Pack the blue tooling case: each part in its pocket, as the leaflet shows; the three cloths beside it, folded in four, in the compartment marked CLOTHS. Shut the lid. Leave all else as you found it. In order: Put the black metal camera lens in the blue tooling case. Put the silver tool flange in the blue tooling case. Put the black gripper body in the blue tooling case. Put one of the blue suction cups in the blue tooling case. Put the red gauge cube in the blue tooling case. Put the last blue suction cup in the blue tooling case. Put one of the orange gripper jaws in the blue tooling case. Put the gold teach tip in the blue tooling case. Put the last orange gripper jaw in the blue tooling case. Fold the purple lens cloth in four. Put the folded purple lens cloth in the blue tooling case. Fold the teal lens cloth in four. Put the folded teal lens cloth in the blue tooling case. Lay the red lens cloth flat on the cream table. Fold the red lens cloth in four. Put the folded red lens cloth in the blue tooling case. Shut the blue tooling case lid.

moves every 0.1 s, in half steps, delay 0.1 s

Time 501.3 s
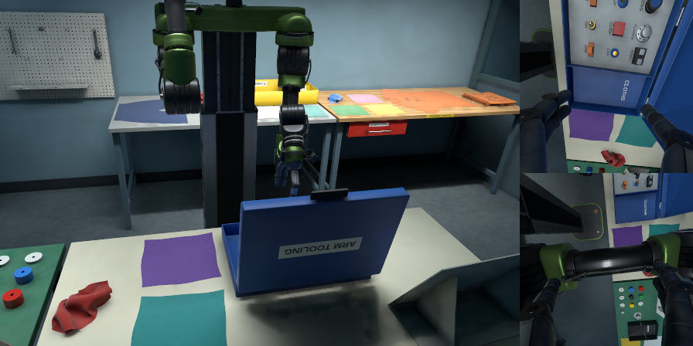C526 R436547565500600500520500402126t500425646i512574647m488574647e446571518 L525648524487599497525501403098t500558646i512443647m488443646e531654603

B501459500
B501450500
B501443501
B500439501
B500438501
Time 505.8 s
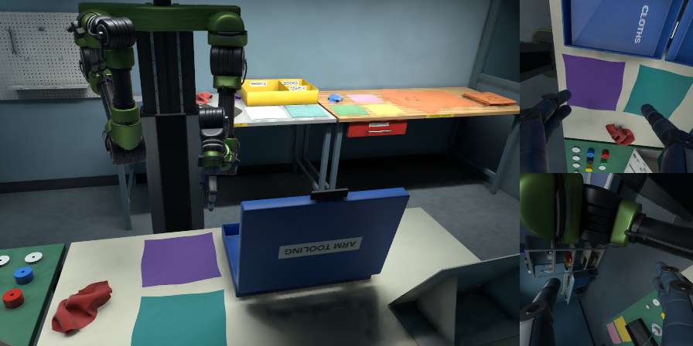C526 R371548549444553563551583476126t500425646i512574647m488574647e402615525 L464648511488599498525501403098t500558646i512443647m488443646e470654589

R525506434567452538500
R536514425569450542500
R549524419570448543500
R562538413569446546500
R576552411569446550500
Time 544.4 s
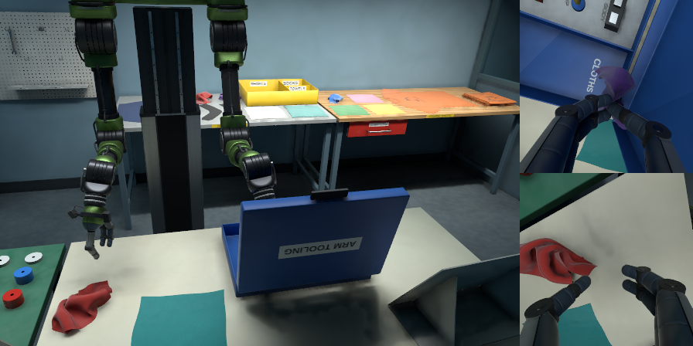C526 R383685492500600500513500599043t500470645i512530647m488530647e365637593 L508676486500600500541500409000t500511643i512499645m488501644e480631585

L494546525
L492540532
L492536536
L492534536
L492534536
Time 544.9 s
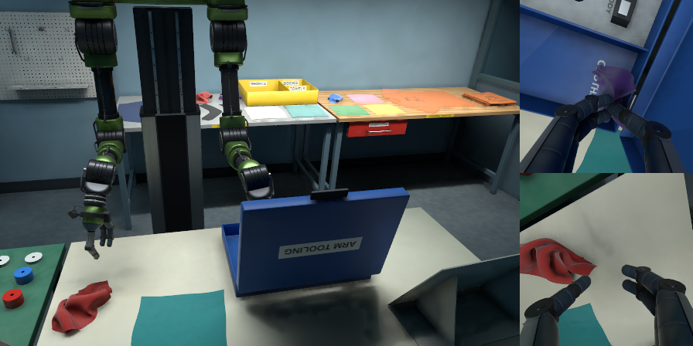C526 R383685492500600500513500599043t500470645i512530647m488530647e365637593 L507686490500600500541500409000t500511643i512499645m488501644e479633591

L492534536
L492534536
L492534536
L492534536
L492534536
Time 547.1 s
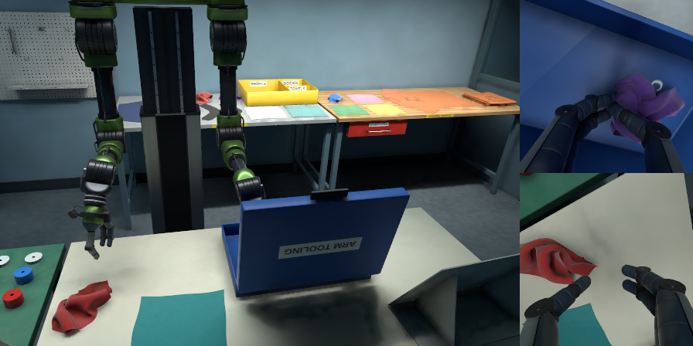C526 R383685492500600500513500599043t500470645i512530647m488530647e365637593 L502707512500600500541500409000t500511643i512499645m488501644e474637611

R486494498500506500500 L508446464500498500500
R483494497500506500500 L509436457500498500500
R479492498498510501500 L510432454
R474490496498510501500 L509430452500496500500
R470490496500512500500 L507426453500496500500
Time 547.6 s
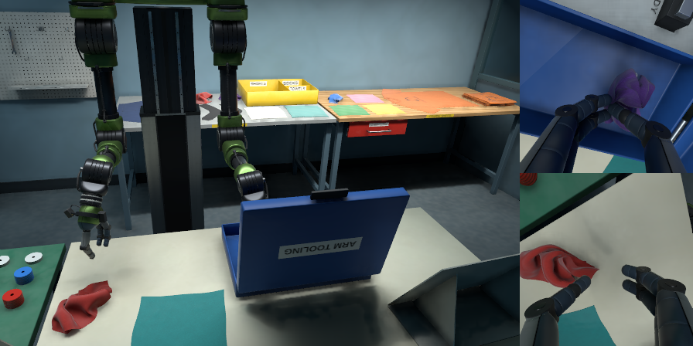C526 R380684491500600500517500599043t500470645i512530647m488530647e365637593 L504696504500600500543500410000t500511643i512499645m488501644e476636604

R464488494500514500500 L502422460500494500500
R460488494500516500500 L493418470500492500500
R457486493500518500500 L479414483500490500500
R455484492500518500500 L464414498500486500500
R453484493500520500500 L450418511500484500500
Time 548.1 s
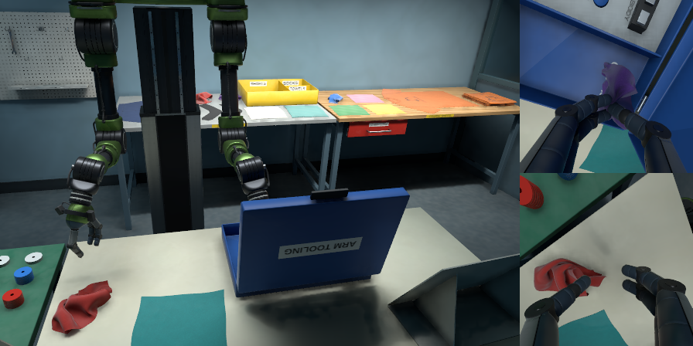C526 R373682490500600500527500596043t500470645i512530647m488530647e365637592 L504680496500600500547500412000t500511643i512499645m488501644e477634596

R453484493501520502500 L438426519500482500500
R453484493501520502500 L424440521502480499500
R452484491499518503500 L410454520502478499500
R452484491500518500500 L398472517503478501500
R452484491500520500500 L391488516501478502500
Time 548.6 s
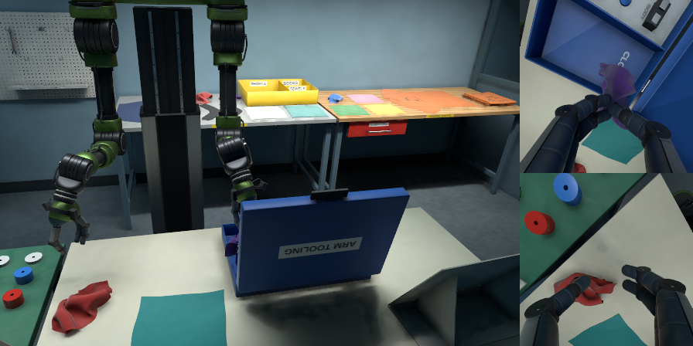C526 R363679488500600500541500591043t500470645i512530647m488530647e365637589 L490665499500600500558500419000t500510643i512499645m488501644e474634596

R455484492500520500500 L388498515501478502500
R457486493500518500500 L388504513500478500500
R463488495500516500500 L388504513500478500500
R464488494498514501500 L388506513500478500500
R470488496499512503500 L388504513500480500500
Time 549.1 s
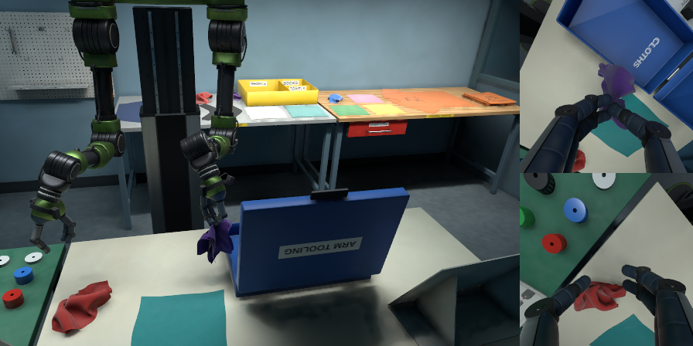C526 R353676485501600500553499585043t500470645i512530647m488530647e364637585 L467664501500600500571500429000t500510643i512499645m488501644e468634595

R474490496501510502500 L388506513501480502500m500518489
R479492498500508500500 L388504513501478502500
R484494498500508500500 L388506513501478502500
R487494499 L391508511500480500500
R491494500500504500500 L393512511500480500500
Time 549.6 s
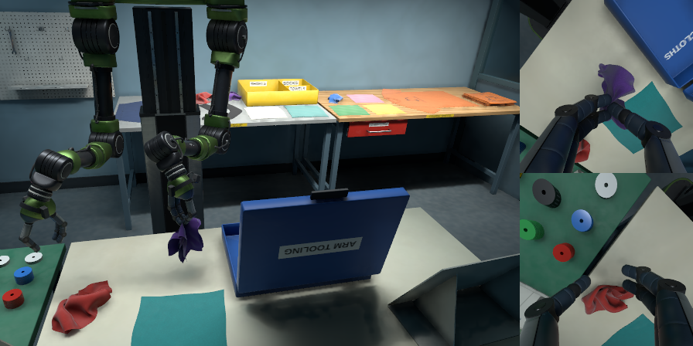C526 R348675484500600500559500581043t500470645i512530647m488530647e364636583 L442666504500600500581500442000t500510643i512499645m488501644e461632591

L400518507500482500500
R498496501500502500500 L406524505501484502500
L413530502501488502500
L420534498501490502500
L424538497500490500500
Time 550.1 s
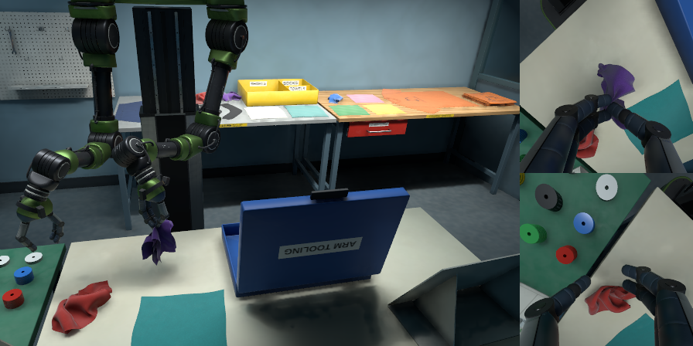C526 R346674484500600500561500579043t500470645i512530647m488530647e363636582 L421670505500600500588500452000t500510643i512498645m488501644e451628585

L430542496500490500500
L450546500498486501500
L476550504499480503500
L504548509499476503500
L525544511501474502500
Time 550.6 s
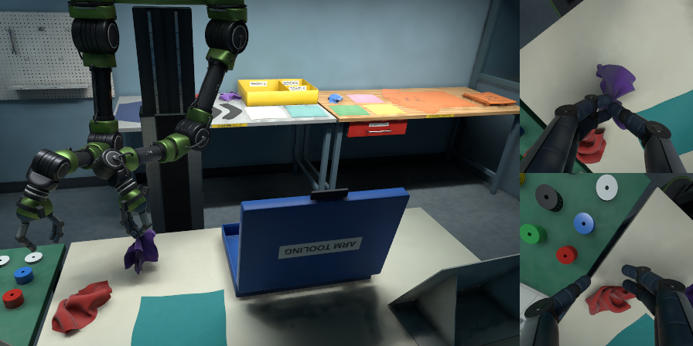C526 R346674484500600500561500579043t500470645i512530647m488530647e363636582 L408680504501600500592500461000t500510643i512498645m488501644e443624580

L536542512500474500500
L539540513500476500500
L539538513498476501500
L539538513500476500500
L540538515500474500500
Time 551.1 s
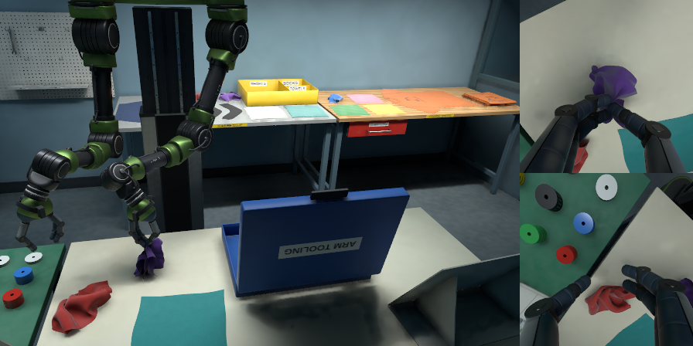C526 R346674484500600500561500579043t500470645i512530647m488530647e363636582 L414689506500600500598500478000t500510643i512498645m488501644e446625581

L540540515500474500500
L541540514500474500500
L541538513500476500500
L539538513500476500500
L540538515500476500500
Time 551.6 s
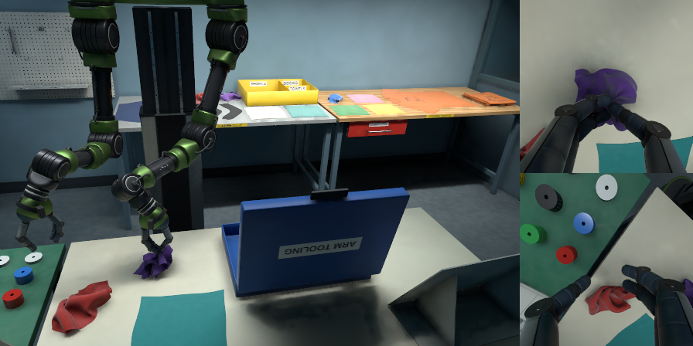C526 R346674484500600500561500579043t500470645i512530647m488530647e363636582 L422698508500600500600500497000t500510643i512498645m488501644e449626581

L541536514500478500500
L539532513500480500500
L539526513500482500500
L539520513500486500500
L539516513500488500500
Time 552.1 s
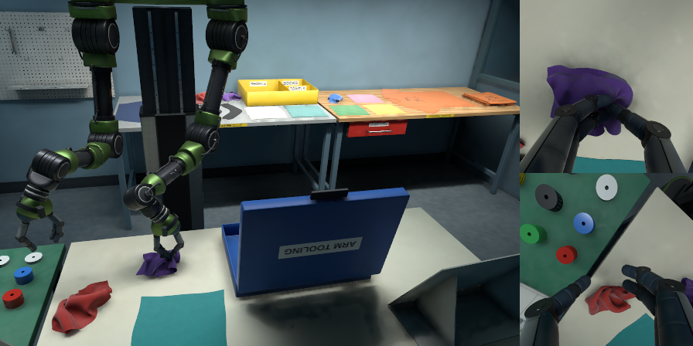C526 R346674484500600500561500579043t500470645i512530647m488530647e363636582 L431706511500600500599500514000t500510643i512498645m488501644e453628583

L537514514500490500500
L534512511500490500500
L529510511500492500500
L521508508
hold
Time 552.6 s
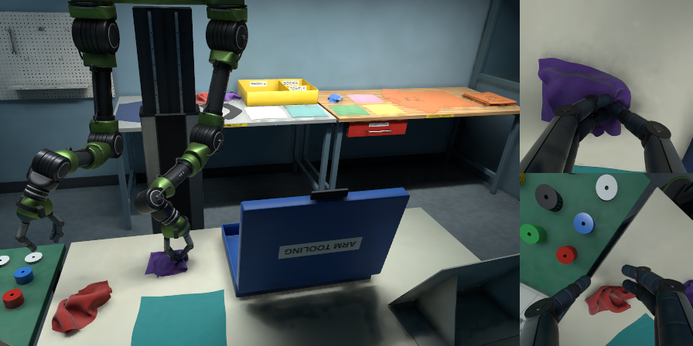C526 R346674484500600500561500579043t500470645i512530647m488530647e363636582 L437708513500600500598500521000t500510643i512498645m488501644e456629585

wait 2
Lt500475485i500520488
Lt500482491i500512493m500509494
Lt500497498i500496499m500493500
Lt500508502i500485501m500482502
Lt500511503i500484502m500481503
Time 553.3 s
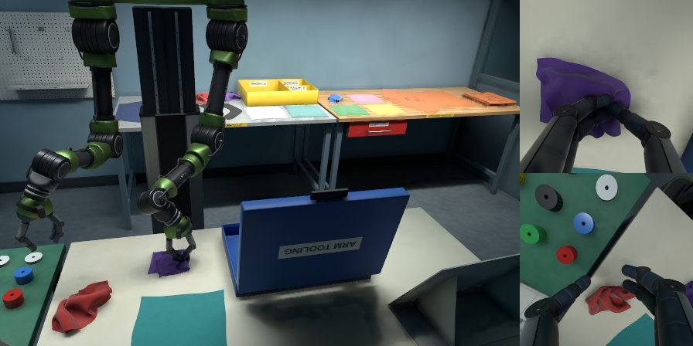C526 R346674484500600500561500579043t500470645i512530647m488530647e363636582 L439709513500600500598500521000t500510643i512497645m488499644e457630585

Lt500511503i500484502m500483502
Lt500505501i500490501m500487501
Lt500502500i500497500
Li500501500
Lt500497499m500501500
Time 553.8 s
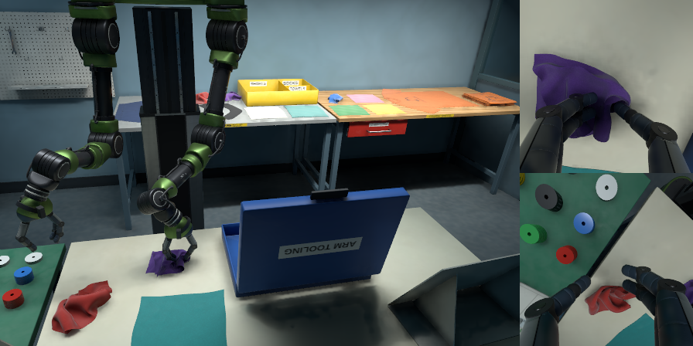C526 R346674484500600500561500579043t500470645i512530647m488530647e363636582 L439709513500600500598500521024t500520645i512479646m488477646e457630585

Lt500491497i500506498m500508498
Lt500486495i500510497m500513497
Lt500487495i500510497m500512497
Lt500494498i500506499m500506499
Lt500500501i500502500m500501500
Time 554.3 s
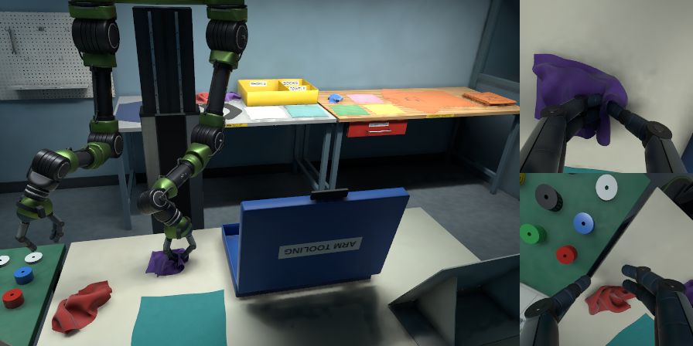C526 R346674484500600500561500579043t500470645i512530647m488530647e363636582 L439709513500600500598500521001t500506641i512489644m488488644e457630585

Lt500503502i500499501m500499501
Lt500503502i500498501m500498501
L503498501t500503502
Lt500503502i500498501m500498501
Lt500503501i500498501m500498501
Lt500502501
Lt500502501m500498501
hold
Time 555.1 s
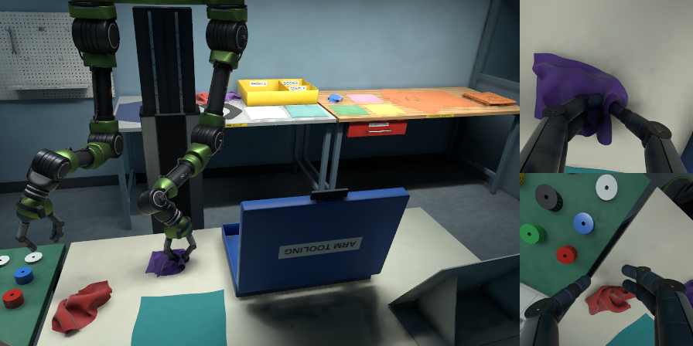C526 R346674484500600500561500579043t500470645i512530647m488530647e363636582 L439709513500600500598500521010t500513645i512486646m488485646e457630585

Li500499501
hold
L502494504t500502501i500498501m500498501
L502484504t500508501i500493500m500493501
L503470503t500515501i500487500m500487501
L503456501500502500500t500516500i500487500m500487500
L504450500500510500500
L504450500500520500500i500495500
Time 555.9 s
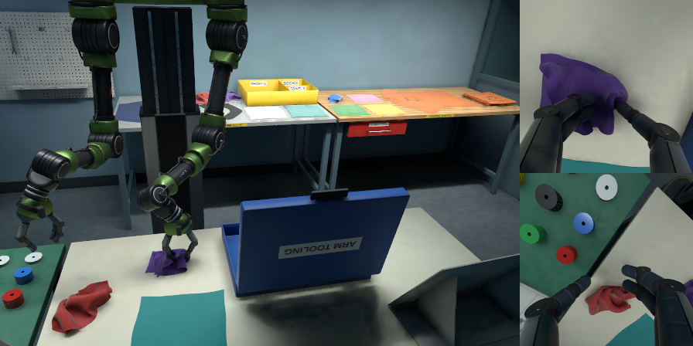C526 R346674484500600500561500579043t500470645i512530647m488530647e363636582 L439705513500600500598500521034t500526646i512475647m488475647e457630586

L507454501499530498500
L508458499500536500500
L510462498500540500500
L510464498500542500500
L510466498500542500500
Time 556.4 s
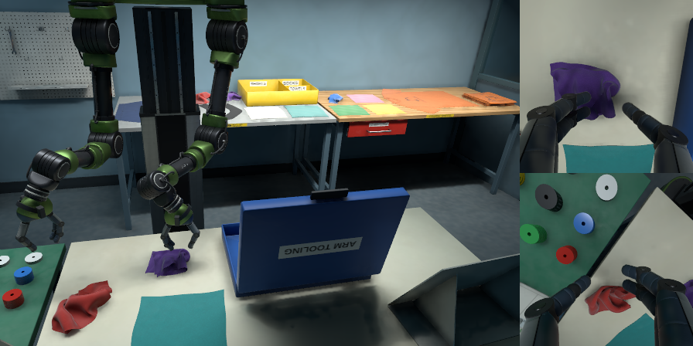C526 R346674484500600500561500579043t500470645i512530647m488530647e363636582 L440695513500600501600500501044t500531646i512470647m488470647e459632591

L511466500498542501500
L510468498498540501500
L508472499497536499500
L508478499499528498500
L506484499500520500500
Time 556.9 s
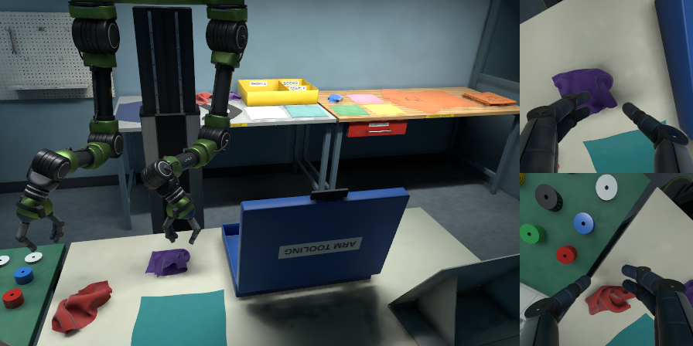C526 R346674484500600500561500579043t500470645i512530647m488530647e363636582 L442688512500600500596500471044t500531646i512470647m488470647e462634596

L504490500500512500500
L503494501
hold
hold
hold
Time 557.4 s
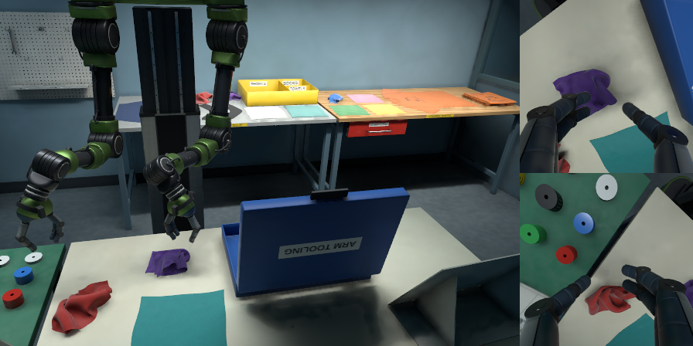C526 R346674484500600500561500579043t500470645i512530647m488530647e363636582 L443686511500600500592500462044t500531646i512470647m488470647e462634597

R510500507500498500500t500505500i500495500m500495500 L504498505500504500500
R518504512500494500500 L510498509500510500500
R536508521500488500500t500505500i500495500m500495500 L518498512500518500500
R550514528498484501500t500505500i500495500m500495500 L529498516500526500500
R567518538498480501500t500503499i500497499m500497499 L537496519500536500500
R581522545500476500500t500513496i500490497m500490497 L543496522498542501500
